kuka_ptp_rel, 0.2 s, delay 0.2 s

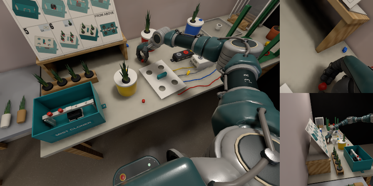R joints 76 52 -91 73 90 -39 -7, 665 -266 19, 0 0 -100, 90 44 0, 20, tips 15 30 125, 24 64 125, 6 64 126, -10 40 66, -22 39 59. Torso joints 671. Base. Head -22 57. Camera 119 -30 558, 50 -20 -84, -37 -93 0

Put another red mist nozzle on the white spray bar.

PTP_REL {A1 -0.04, A2 -0.01, A3 0.01, A4 -0.05, A5 0.03, A6 0.02, A7 -0.05}
GRIP(0.0)
SET_thumb({thumb_x 0.1, thumb_y 1.5, thumb_z -0.9})
SET_index({index_x 0.0, index_y -1.0, index_z 0.0})
